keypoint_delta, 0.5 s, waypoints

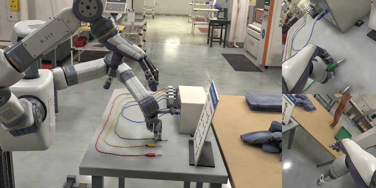R -20 251 860, 0 100 0, 99 0 11, 96, tips 15 -12 123, 21 106 124, 4 106 125, -13 107 122, -28 104 102. L 101 698 1511, 7 100 -1, -20 0 -98, 25, tips 14 -26 124, 24 -66 125, 6 -67 125, -10 -40 66, -21 -39 59. Base. Camera 1562, 1 30 95, 100 -3 0

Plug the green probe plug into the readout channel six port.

R500500500 L500500500503500515497500484t501493501i500510500m500510501r500500500l500500500
